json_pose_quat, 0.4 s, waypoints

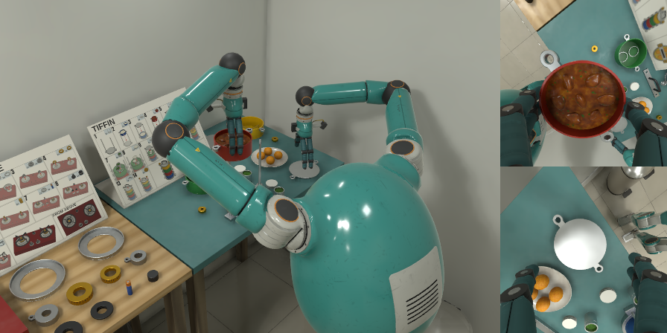R 495 -242 943, -1 0 -100, -90 43 1, 126, tips 0 -76 145, 12 74 147, -12 74 147. L 429 109 1167, 1 1 -100, 90 -43 0, 109, tips 0 63 147, 12 -63 147, -12 -63 147. Base. Camera -633 823 1945, 66 -49 -57, -59 -81 0
{"right": {"position": [0.495, -0.242, 0.943], "rotation": [0.004, 0.534, -0.845, -0.001], "gripper": 0.126, "thumb": [0.000, -0.076, 0.145], "index": [0.012, 0.074, 0.147], "middle": [-0.012, 0.074, 0.147]}, "left": {"position": [0.429, 0.109, 1.167], "rotation": [0.001, -0.846, -0.533, -0.005], "gripper": 0.109, "thumb": [0.000, 0.063, 0.147], "index": [0.012, -0.063, 0.147], "middle": [-0.012, -0.063, 0.147]}, "base": [0.000, 0.000, 0.000]}

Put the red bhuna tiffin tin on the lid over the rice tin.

{"right": {"position": [0.497, -0.257, 0.934], "rotation": [0.004, 0.534, -0.845, 0.001], "index": [0.012, 0.073, 0.147], "middle": [-0.012, 0.073, 0.147]}, "left": {"position": [0.439, 0.053, 1.159], "rotation": [0.002, -0.848, -0.531, -0.009], "gripper": 0.094, "thumb": [0.000, 0.041, 0.148], "index": [0.012, -0.046, 0.149], "middle": [-0.012, -0.046, 0.149]}}
